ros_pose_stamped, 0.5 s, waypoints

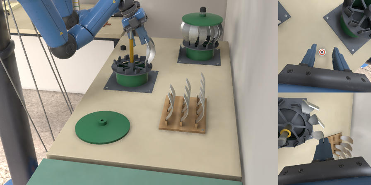R 488 61 224, 47 -6 -88, 87 -12 48, 1. L 461 325 102, 25 -44 -86, -87 -50 1, 46. Base. Camera 424 -1307 750, 2 87 -50, 100 -3 -1
right_pose: {position: {x: 0.4883, y: 0.0607, z: 0.2242}, orientation: {x: 0.730, y: 0.638, z: 0.162, w: 0.186}}
right_gripper: {position: 0.0013}
left_pose: {position: {x: 0.4609, y: 0.3252, z: 0.1024}, orientation: {x: 0.836, y: -0.484, z: 0.224, w: 0.133}}
left_gripper: {position: 0.0457}
base: {forward: 0.0000, left: 0.0000, turn_left: 0.000}

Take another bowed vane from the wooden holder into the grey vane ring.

right_pose: {position: {x: 0.4860, y: 0.0663, z: 0.2219}, orientation: {x: 0.730, y: 0.638, z: 0.162, w: 0.184}}
right_gripper: {position: 0.0003}
left_pose: {position: {x: 0.4609, y: 0.3249, z: 0.1025}, orientation: {x: 0.836, y: -0.484, z: 0.224, w: 0.133}}
base: {forward: 0.0001, left: 0.0000, turn_left: 0.000}
